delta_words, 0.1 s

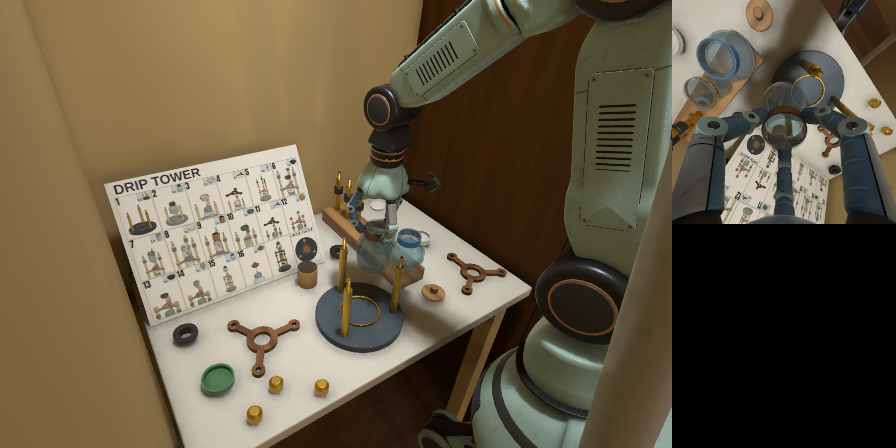R 103 460 661, 0 100 1, -68 1 -74, 45, tips 0 -29 146, 26 15 146, -27 17 146. Base. Camera 659, 2 56 83, 100 -4 0

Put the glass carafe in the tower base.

R left 18 down 41 near 39 tipnear 1 ccw 5 close 15t500520492i476485488m524485488
